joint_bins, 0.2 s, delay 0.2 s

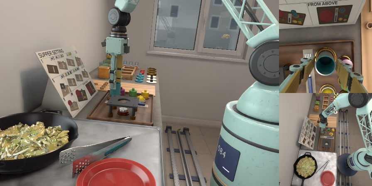R joints 48 37 113 1 31 -23, 498 -523 97, 0 1 -100, -43 -90 -1, 64. Torso joints 145. Base. Camera 596 599 385, -20 -94 -28, -98 18 9

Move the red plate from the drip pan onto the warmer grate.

128 123 127 128 134 128 93 128 128 128 128
